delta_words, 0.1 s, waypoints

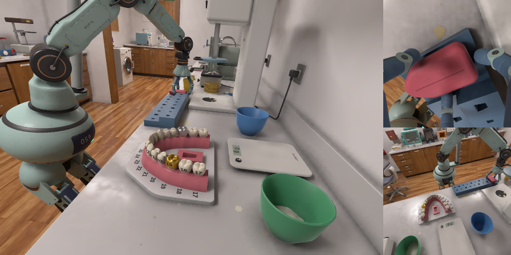R -43 287 1058, -2 100 0, 39 1 -92, 76, tips 0 -46 147, 40 23 146, -40 23 147. Base. Camera 326, 3 43 90, 100 -7 0

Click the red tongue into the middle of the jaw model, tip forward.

R right 1 up 1 away 1 tipaway 0 open 1t500500500i500500500m500500500 B500500500
